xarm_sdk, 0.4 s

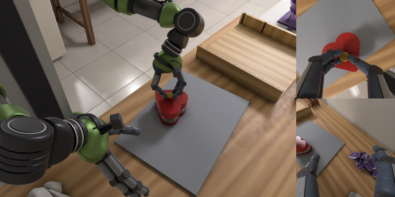R 583 -190 230, 62 34 -70, 57 -82 11, 126, tips 0 -75 146, 12 74 147, -12 74 147. L 514 113 97, 23 -21 -95, -73 -69 -2, 12, tips 0 14 143, 12 -16 145, -12 -15 145. Camera 721 -383 709, -32 56 -77, 86 50 0
right.set_servo_cartesian([582.7, -190.2, 229.7, 171.4, -44.8, 41.0])
right.set_gripper_position(850)
right.move_thumb(0.0, -74.9, 145.6)
right.move_index(11.5, 73.6, 146.7)
right.move_middle(-11.5, 73.6, 146.7)
left.set_servo_cartesian([514.4, 112.8, 97.5, -178.5, -17.8, -47.1])
left.set_gripper_position(80)
left.move_thumb(0.0, 13.6, 142.6)
left.move_index(11.5, -15.7, 145.2)
left.move_middle(-11.5, -15.2, 144.9)

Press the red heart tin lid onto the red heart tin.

right.set_servo_cartesian([582.7, -189.9, 229.7, 171.4, -44.8, 41.0])
left.set_servo_cartesian([514.6, 113.6, 78.2, -178.5, -17.8, -47.2])
left.set_gripper_position(0)
left.move_thumb(0.0, -4.4, 133.6)
left.move_index(11.5, 1.7, 138.0)
left.move_middle(-11.5, 1.8, 137.9)
